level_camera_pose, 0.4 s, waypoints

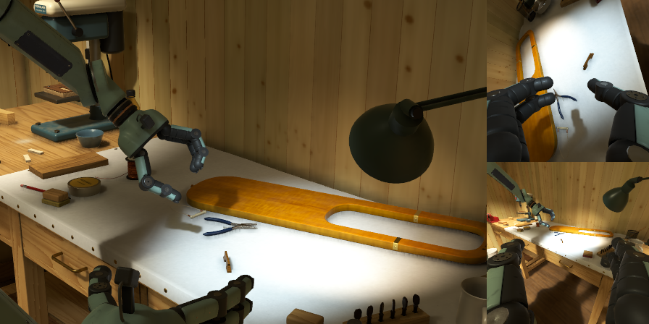R -86 426 776, 20 8 98, 98 4 -20, 152, tips 0 -92 177, 15 90 178, -15 90 178. L -110 508 1391, 71 69 -15, -62 49 -61, 58, tips 0 47 175, 15 -33 161, -15 -33 161. Camera 664, 0 32 95, 100 -1 0
R478606444520508598598504480152t500500500i500500500m500500500 L472627598571569485438549439058t500500500i500500500m500500500

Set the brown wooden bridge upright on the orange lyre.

L479633592559580494426552457032t500483484i500511499m500511499
